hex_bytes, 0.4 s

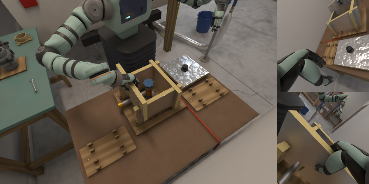R -71 525 399, 5 100 4, 87 -6 49, 17, tips 12 25 104, 18 55 106, 2 55 106. L 396 474 772, 0 100 0, 12 0 99, 36, tips 13 -15 105, 17 -64 106, 3 -64 105. Base. Camera 725, -5 81 58, 100 6 0

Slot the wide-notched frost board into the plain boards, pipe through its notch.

8087FC871800800800F9D8008008008008008008008008008008008008008008008BD800800800800800800800800800800800800
